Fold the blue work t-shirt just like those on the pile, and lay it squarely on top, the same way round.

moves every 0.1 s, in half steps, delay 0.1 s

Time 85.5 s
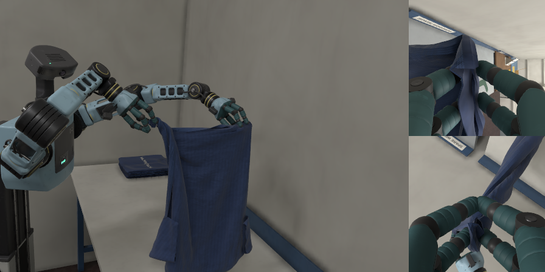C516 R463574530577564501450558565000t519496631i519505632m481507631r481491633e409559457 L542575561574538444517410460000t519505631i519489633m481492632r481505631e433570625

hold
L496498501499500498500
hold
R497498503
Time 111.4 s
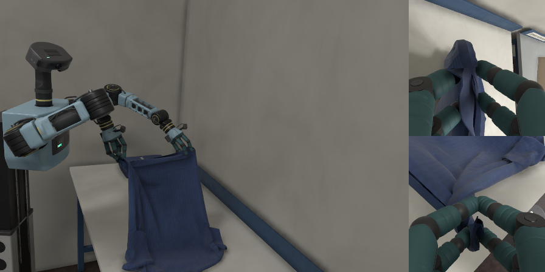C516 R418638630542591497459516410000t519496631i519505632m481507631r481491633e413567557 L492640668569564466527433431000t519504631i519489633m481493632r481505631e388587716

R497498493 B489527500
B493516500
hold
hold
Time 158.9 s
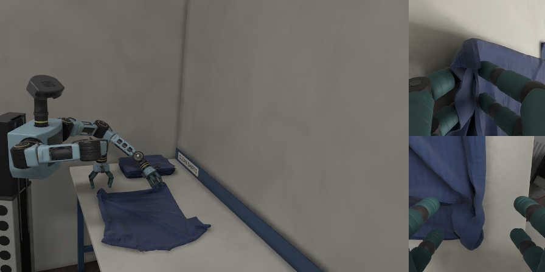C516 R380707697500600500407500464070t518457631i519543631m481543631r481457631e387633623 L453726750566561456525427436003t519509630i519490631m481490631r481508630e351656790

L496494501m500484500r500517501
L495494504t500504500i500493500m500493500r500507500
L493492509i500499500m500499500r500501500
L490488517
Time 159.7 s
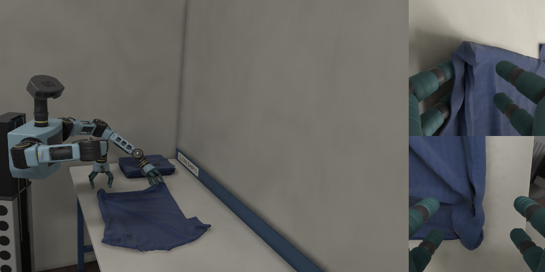C516 R380707697500600500407500464070t518457631i519543631m481543631r481457631e387633623 L451723755566561456525428436034t519525631i519475631m481475631r481525631e348655792

L480480531
L480474525
L479468519
L480464514
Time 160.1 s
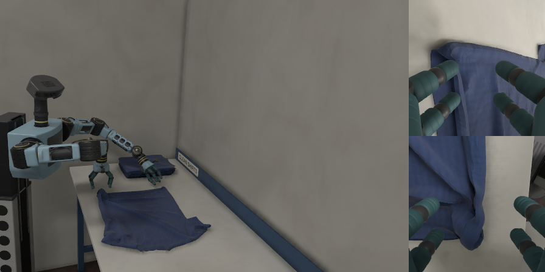C516 R380707697500600500407500464070t518457631i519543631m481543631r481457631e387633623 L448720760566561456525428436034t519525631i519475631m481475631r481525631e344654794

L478462511
L478462511
L478460511
L478460509
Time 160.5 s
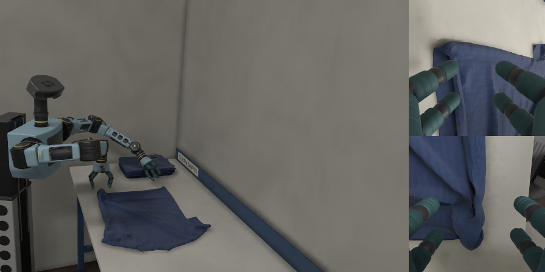C516 R380707697500600500407500464070t518457631i519543631m481543631r481457631e387633623 L445714762566561457525428436034t519525631i519475631m481475631r481525631e339651796

L478462511
L483472507
L490484502
hold
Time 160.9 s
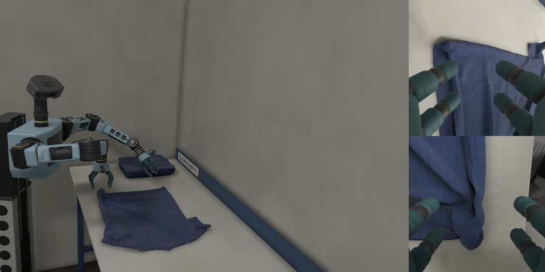C516 R380707697500600500407500464070t518457631i519543631m481543631r481457631e387633623 L442709764566561456525428436034t519525631i519475631m481475631r481525631e335649798

hold
hold
R500496494 L481494497500494511500t500512500i500488500m500488500r500512500
R503492490500504500500 L462492496499488520500t500523500i500477500m500477500r500523500
R506490489 L448490495498482529500r500521500
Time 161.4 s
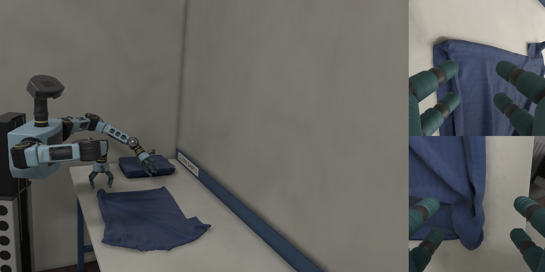C516 R380707697500600500407500464070t518457631i519543631m481543631r481457631e387633623 L442709764565562457526428436038t519527631i519473631m481473631r481527631e334648798

R506490489500506500500 L442490495498480533500
R506490489502506499500 L442492495499478535500
R508490488502506499500 L443492497499478535500
R508490488500506500500 L443492497499478535500
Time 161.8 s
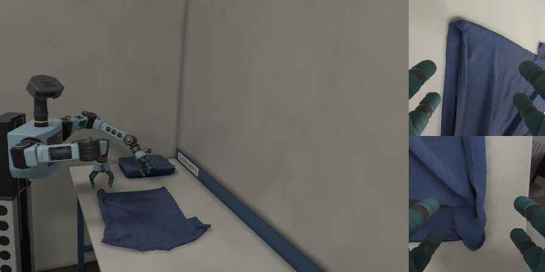C516 R381705696500600500406500467070t518457631i519543631m481543631r481457631e387632621 L433708763559572462544433440079t519548631i519453631m481453631r481547631e329646800

R506490489500506500500 L443492497499480535500
R506490489500506500500 L443490497499480535500
R506490489500506500500 L442490495499480535500
R507490486499506498500 L442492495499480535500
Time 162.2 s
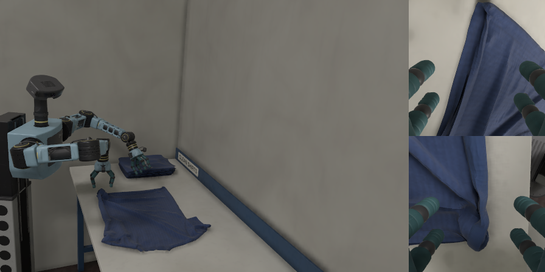C516 R383704694500600500405500470070t518457631i519543631m481543631r481457631e387632619 L424707763548581468562442447080t519548631i519452631m481452631r481548631e325644800

R507488486499506498500 L442492495499480535500
R506488489500506500500 L442492495499480535500
R506490489500506500500 L442492495497480536500
R506490489500506500500 L442492495497480536500
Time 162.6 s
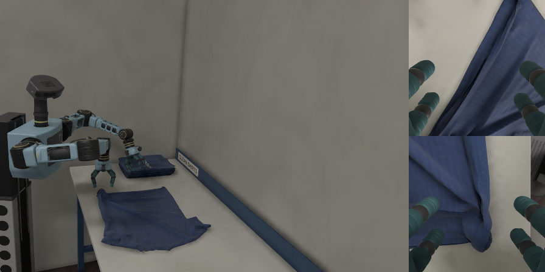C516 R384702692500600500404500473070t518457631i519543631m481543631r481457631e387631617 L415706763536589472578455456080t519548631i519452631m481452631r481548631e323643801

R508490488500506500500 L442492495497480536500
R508490488500506500500 L442492495499480535500
R507490486500506500500 L442492495499480535500
R506490487500506500500 L442492495499480535500
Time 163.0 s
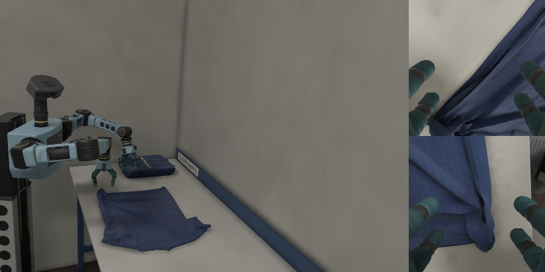C516 R386701691500600500403500476070t518457631i519543631m481543631r481457631e387630616 L406705763522594474589470466080t519548631i519452631m481452631r481548631e322643801

R506490487500506500500 L442494495499478535500
R508490488500506500500 L444502488498476529500
R508492488500506500500 L442512478502474521500
R507494486500506500500 L441520472503472514500
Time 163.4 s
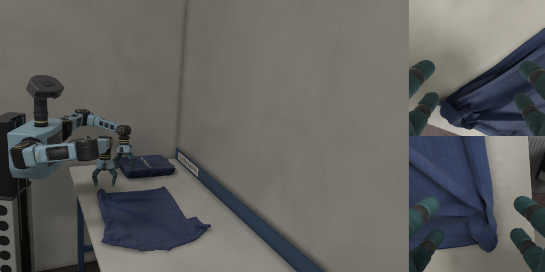C516 R387699689500600500402500479070t518457631i519543631m481543631r481457631e387629614 L397705762508597475597486478080t519548631i519452631m481452631r481548631e320643801

R507494486499506498500 L442522467506470509500
R509494484501506497500 L442524467506470509500
R509494486 L442524467506470509500e474504500
R509494486500504500500e500504489 L444524466506470509500e476506499
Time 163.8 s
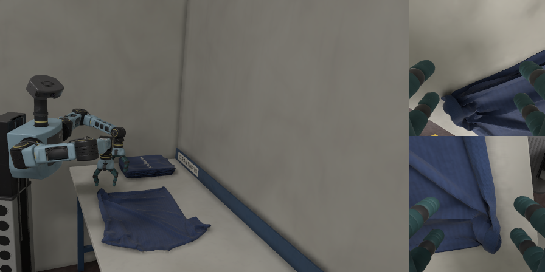C516 R389698687500600500401500483070t518457631i519543631m481543631r481457631e387629612 L388708758506598479600493494080t519548631i519452631m481452631r481548631e316642801

R509494486500504500500e499496492 L444524468506470509500
R509494486500506500500 L444524468505470507500
R509494484500506500500 L443524469505470507500
R507494484500506500500 L442524467506470509500
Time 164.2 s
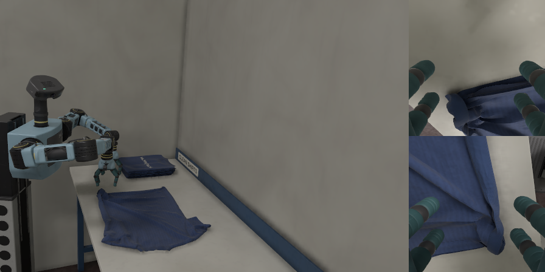C516 R391698685500600500401500485070t518457631i519543631m481543631r481457631e386628610 L379712753505598483599497511080t519548631i519452631m481452631r481548631e312643801

R507494486 L446522467506472509500
R505496490500504500500 L461516477503480507500
L477508485501488504500
hold
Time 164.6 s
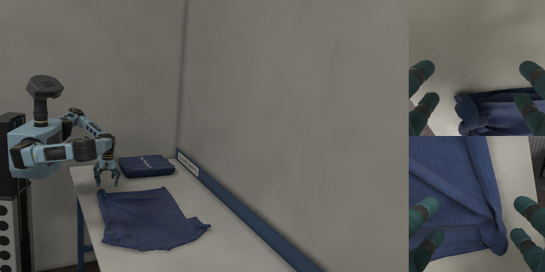C516 R392697683500600500401500488070t518457631i519543631m481543631r481457631e386628608 L371716749503599486597501526080t519548631i519452631m481452631r481548631e310642800

hold
hold
hold
B498498505
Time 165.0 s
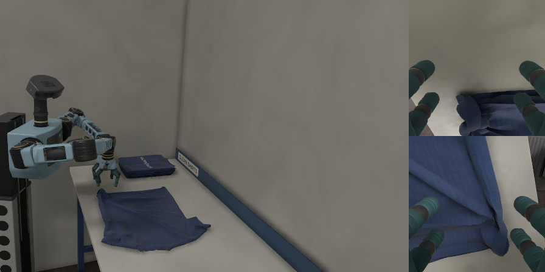C516 R392697683500600500401500489070t518457631i519543631m481543631r481457631e386628608 L370717748503599486596501528080t519548631i519452631m481452631r481548631e309642800

B492492518
R497498497 B484483536
B477475552
B474471561
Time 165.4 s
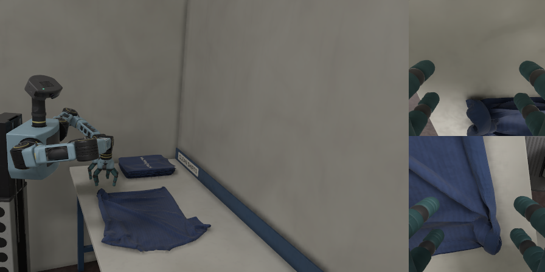C516 R388697685500600500402500482070t518457631i519543631m481543631r481457631e386628609 L360717748503599486594502535080t519548631i519452631m481452631r481548631e299642797

B473470561
B476474554
B482481541
L503502503 B490489523
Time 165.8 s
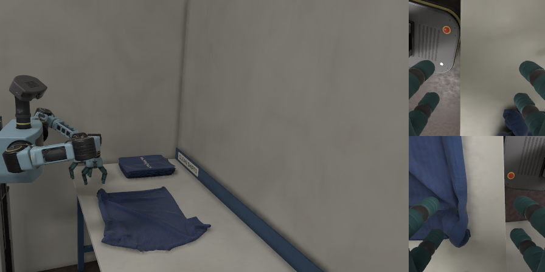C516 R373696686500600500406500465070t518457631i519543631m481543631r481457631e386628612 L336716744506599488586501550080t519548631i519452631m481452631r481548631e268642783

hold
hold
hold
hold
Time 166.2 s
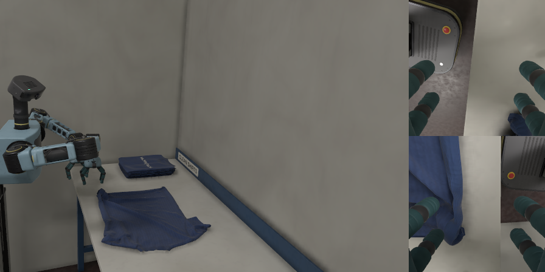C516 R372697687500600500407500463070t518457631i519543631m481543631r481457631e386628613 L333717744506599487585501552080t519548631i519452631m481452631r481548631e261642778

hold
hold
hold
hold
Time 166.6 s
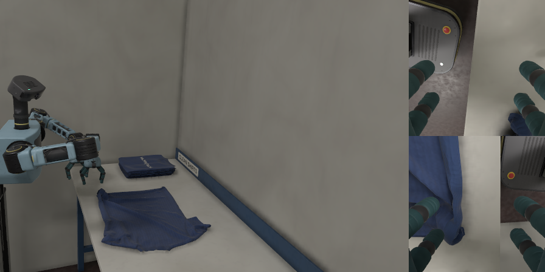C516 R372697687500600500407500463070t518457631i519543631m481543631r481457631e386628613 L333717744506599488585501552080t519548631i519452631m481452631r481548631e261642779

R499504496500502500500t500493500i500507500m500507500r500493500 L512500491503492501500t500493500i500508500m500508500r500493500
R499508492500506500500t500481500i500519500m500519500r500481500 L524502480503484503500t500488500i500513500m500512500r500488500
R499510487500508500500t500481500i500521500m500521500r500479500 L535502473503476503500t500488500m500512500r500488500
R499512487500510500500t500486500i500517500m500516500r500483500 L540504471504474505500t500488500i500512500m500512500r500488500
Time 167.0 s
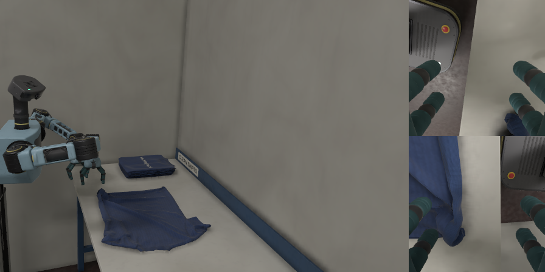C516 R372698686500600500406500465093t518444632i519554632m481554632r481446632e386628613 L335717742506599489582502557063t519540631i519460631m481460631r481541631e264643779

R499512487500510500500t500493499 L540504471506472504500t500497500i500505500m500505500r500496500
R497514488500510500500m500503500 L540504471506472504500t500488498i500518497m500518497r500482497
R497514488500510500500 L540504471505472502500t500498500i500503500m500503500r500497500
R497514488500510500500 L539504469505474502500t500487497i500517496m500517496r500482496
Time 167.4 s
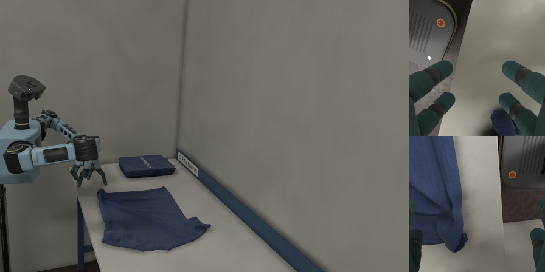C516 R372700685500600500405500470112t518434631i519566631m481566631r481434631e386629611 L342718738505600492573502569040t519529630i519473630m481473630r481528630e275645782

R499512487500510500500 L539504469503474503500t500501501i500496501m500497501r500503501
R499512487500510500500 L539504469504474505500t500502501
R499512487500508500500 L542502470504472505500
R499514487500508500500 L540502471506472504500i500496501
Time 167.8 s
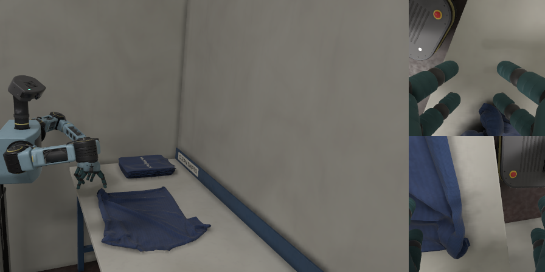C516 R372702683500600500403500475112t518434631i519566631m481566631r481433631e386629610 L348719734503600495562502579038t519528631i519473631m481474631r481527631e287647783

R499514487500508500500 L540502471505472502500
R497514488500510500500 L540504471505474502500
R497512488500510500500 L540504471505474502500
R497512488500510500500 L538504472503474503500
